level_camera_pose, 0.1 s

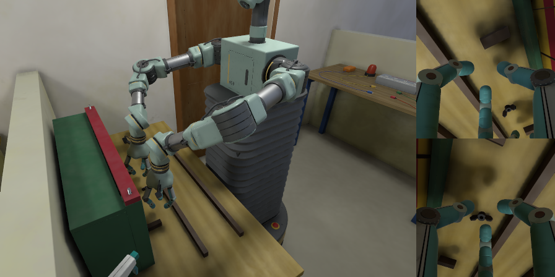R -291 691 806, -9 99 -4, 92 10 38, 36, tips 0 -26 146, 23 13 147, -23 13 147. L -175 681 620, -10 99 -7, -80 -13 -59, 36, tips 0 26 147, 23 -13 147, -22 -13 146. Base. Camera 764, 0 55 84, 100 0 0
R427673451491599496592510538036t500500500i500500500m500500500 L456670405490599493420487441036t500500500i500500500m500500500 B500500500

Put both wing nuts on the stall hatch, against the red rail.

R417672467489599495590512541036t500500501 L447671421491599495413489451036
